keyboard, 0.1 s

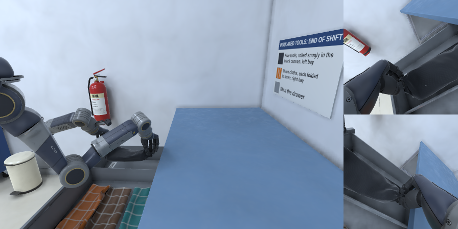R -139 458 832, 0 100 0, 13 0 99, 0, tips 14 39 125, 22 50 126, 5 49 125, -13 47 122, -28 49 110. L -363 443 871, 6 100 -1, -13 0 -99, 0, tips 19 -44 122, 22 -58 126, 5 -47 126, -12 -47 121, -27 -49 110. Base. Camera 1282, -1 30 95, 100 4 0

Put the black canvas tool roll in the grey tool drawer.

R> f5 w1 L> f6
